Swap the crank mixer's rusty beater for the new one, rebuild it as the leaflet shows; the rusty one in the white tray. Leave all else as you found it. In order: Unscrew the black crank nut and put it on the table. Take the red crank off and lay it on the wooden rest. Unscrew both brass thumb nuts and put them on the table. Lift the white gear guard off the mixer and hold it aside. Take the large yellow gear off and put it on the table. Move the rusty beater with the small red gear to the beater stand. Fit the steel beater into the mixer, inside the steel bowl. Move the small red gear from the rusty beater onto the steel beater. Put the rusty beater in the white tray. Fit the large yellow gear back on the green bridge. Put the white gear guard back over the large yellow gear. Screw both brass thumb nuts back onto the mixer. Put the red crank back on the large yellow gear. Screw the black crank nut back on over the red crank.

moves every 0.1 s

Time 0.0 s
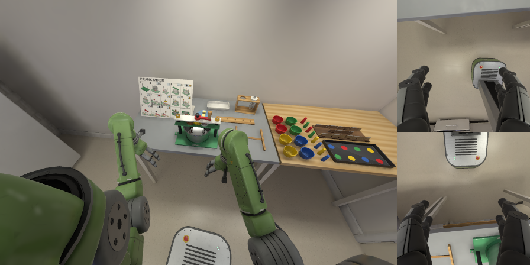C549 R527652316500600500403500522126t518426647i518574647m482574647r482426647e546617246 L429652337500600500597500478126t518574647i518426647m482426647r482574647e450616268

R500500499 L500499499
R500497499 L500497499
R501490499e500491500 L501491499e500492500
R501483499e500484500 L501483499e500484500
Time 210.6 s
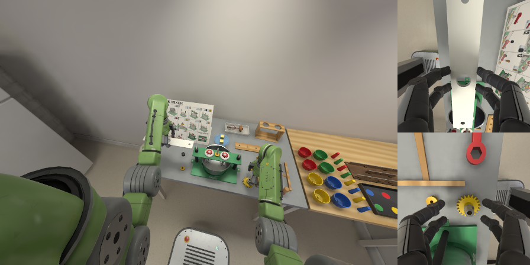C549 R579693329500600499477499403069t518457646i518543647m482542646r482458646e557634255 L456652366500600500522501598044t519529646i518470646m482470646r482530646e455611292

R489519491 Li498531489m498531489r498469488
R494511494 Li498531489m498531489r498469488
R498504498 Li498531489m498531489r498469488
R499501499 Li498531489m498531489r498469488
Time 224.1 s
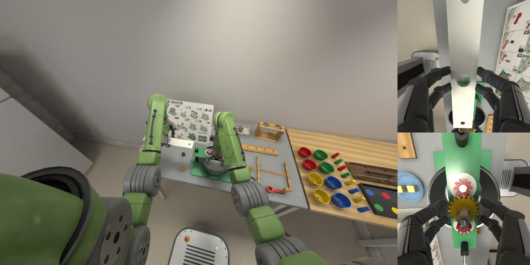C549 R527666356500600500479500402062t518461646i518539647m482539647r482461646e541622281 L456652366500600499522501598044t519529646i518470646m482470646r482530646e455611292

R516477497 L510497497i498531489m498531489r498469488
R531476495t500499500 L523496495i498531489m498531489r498469488
R546478493i500501500m500501500 L539494493i498531489m498531489r498469488
R555482492 L552493492i498531489m498531489r498469488
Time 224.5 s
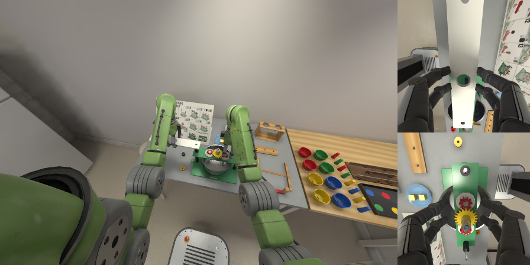C549 R543657354500600501479501402065t518460646i518540647m482540646r482460646e547617280 L469651364500600500522500598044t519529646i518470646m482470646r482530646e458610291

R559485492 L559493490i498531489m498531489r498469488
R560488492500501500500 L561493490i498531489m498531489r498469488
R559490492 L560495491i498531489m498531489r498469488
R558491493 L561496491i498531489m498531489r498469488
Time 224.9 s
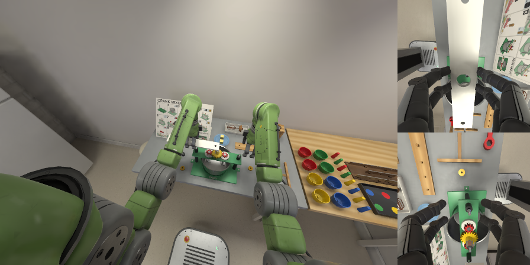C549 R568652351499600501478501402065t518460646i518540647m482540646r482460646e556613278 L495649361499600500522501598044t519529646i518470646m482470646r482530646e467606291

R551492493 L561497491i498531489m498531489r498469488
R542494494 L560499491i498531489m498531489r498469488
R528496496 L555503491i498531489m498531489r498469488
R515498497 L548508492501500499500i498531489m498531489r498469488
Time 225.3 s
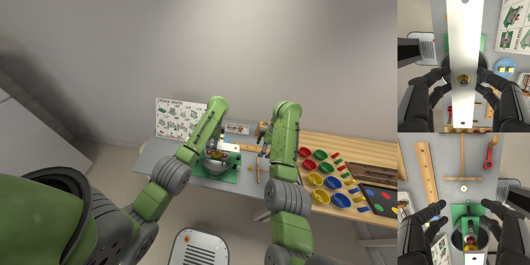C549 R585650349499600501478500402065t518460646i518540647m482540646r482460646e563610278 L520650357499600500522501598044t519529646i518470646m482470646r482530646e478603293

R506499498 L532513494i498531489m498531489r498469488
L515517497i498531489m498531489r498469488
L503516499i498531489m498531489r498469488
L498511499i498531489m498531489r498469488
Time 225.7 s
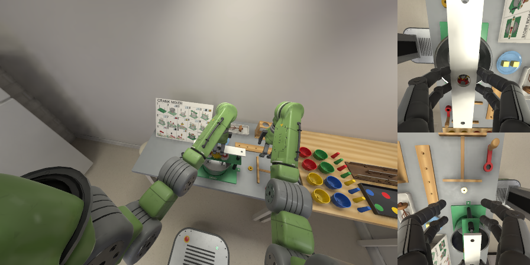C549 R586650349500600500478500402065t518460646i518540647m482540646r482460646e564610278 L527657356499600500522500598044t519529646i518470646m482470646r482530646e483606294

L498506499i498531489m498531489r498469488
Li498531489m498531489r498469488
Li498531489m498531489r498469488
Li498531489m498531489r498469488
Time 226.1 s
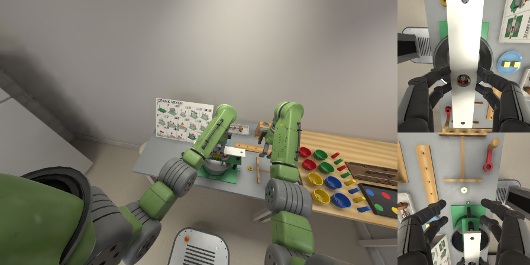C549 R586650349500600500478500402065t518460646i518540647m482540646r482460646e564610278 L527658356500600500522500598044t519529646i518470646m482470646r482530646e482607294

Li498531489m498531489r498469488
Li498531489m498531489r498469488
R498498499 L498499499i498531489m498531489r498469488
R497498499 L496499499i498531489m498531489r498469488
R497499499 Li498531489m498531489r498469488
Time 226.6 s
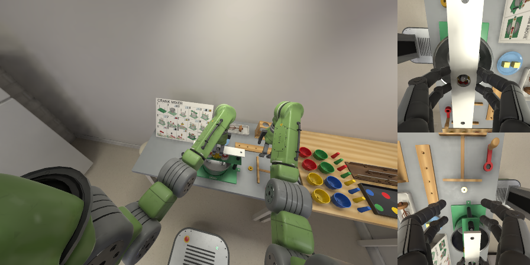C549 R585650349500600500478500402065t518460646i518540647m482540646r482460646e564610278 L527658356500600500522500598044t519529646i518470646m482470646r482530646e482607293

Li498531489m498531489r498469488
Li498531489m498531489r498469488
Li498531489m498531489r498469488
Li498531489m498531489r498469488
Li498531489m498531489r498469488
Li498531489m498531489r498469488
Li498531489m498531489r498469488
Li498531489m498531489r498469488
Li498531489m498531489r498469488
Li498531489m498531489r498469488
Li498531489m498531489r498469488
L498501499i498531489m498531489r498469488
L498503498500501499500i498531489m498531489r498469488
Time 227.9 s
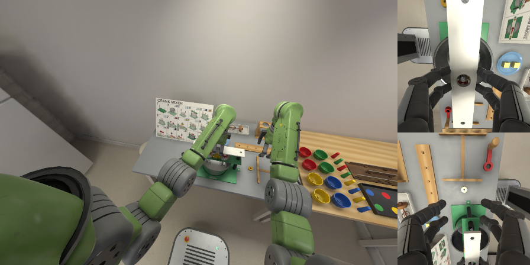C549 R585650349500600500478500402065t518460646i518540647m482540646r482460646e564610278 L526658356500600500522500598044t519529646i518470646m482470646r482530646e482608293

L498505498i498531489m498531489r498469488
L499504499500500500500i498531489m498531489r498469488
L499504499i498531489m498531489r498469488
L499504499i498531489m498531489r498469488
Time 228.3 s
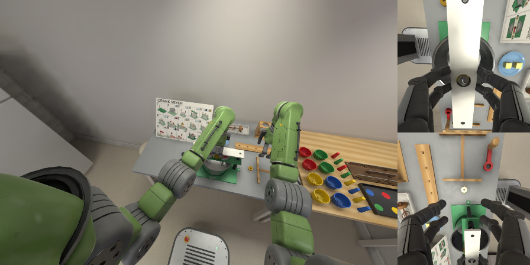C549 R585650349500600500478500402065t518460646i518540647m482540646r482460646e564610278 L526661356500600500522500597044t519529646i518470646m482470646r482530646e482609293

L499505499i498531489m498531489r498469488
L499504499i498531489m498531489r498469488
L499504499i498531489m498531489r498469488
L499504499i498531489m498531489r498469488
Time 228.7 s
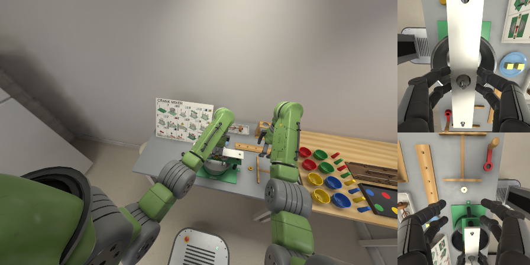C549 R585650349500600500478500402065t518460646i518540647m482540646r482460646e564610278 L526663356500600500523500597044t519529646i518470646m482470646r482530646e482610293

L499504499i498531489m498531489r498469488
L499504499i498531489m498531489r498469488
L499505499i498531489m498531489r498469488
L499504498i498531489m498531489r498469488
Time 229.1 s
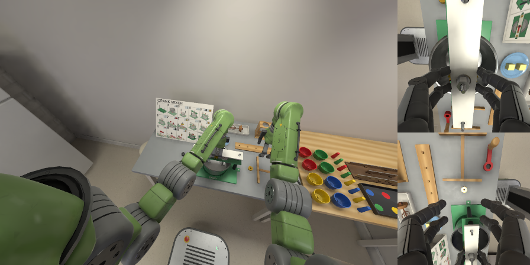C549 R585650349500600500478500402065t518460646i518540647m482540646r482460646e564610278 L526666356500600500522500597044t519529646i518470646m482470646r482530646e482612293

L499502498i498531489m498531489r498469488
L499500499i498531489m498531489r498469488
Li498531489m498531489r498469488
Li498531489m498531489r498469488
Lt500484496i499524493m499524493r499476492
L499499499t500495499i500508498m500508498r500491498
